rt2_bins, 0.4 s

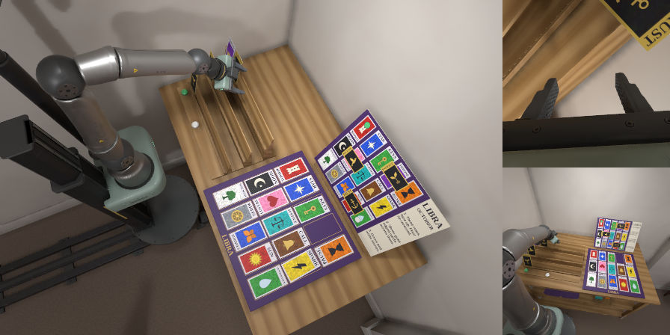R 555 57 1013, 65 4 -76, 46 77 43, 72. Camera 301 -595 1860, 16 35 -92, 91 -41 0

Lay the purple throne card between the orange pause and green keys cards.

0 128 189 133 88 132 169 89
